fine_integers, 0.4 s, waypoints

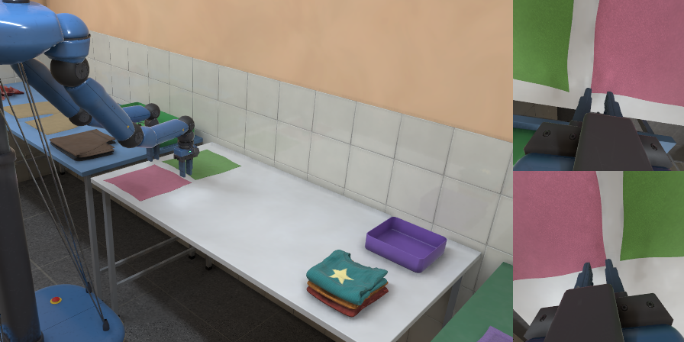R 617 -106 46, 0 0 -100, 100 2 0, 26. L 612 128 45, 0 0 -100, -100 -2 0, 26. Base. Camera -637 -1684 953, 67 62 -40, 69 -72 5
61741,-10575,4591,22001,22412,-6,2616,61154,12817,4502,22371,-22015,-13,2644,0,0,0

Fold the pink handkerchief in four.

61653,-11069,1200,22013,22395,2,2616,60931,12322,1162,22383,-21995,4,2644,10,-15,-1
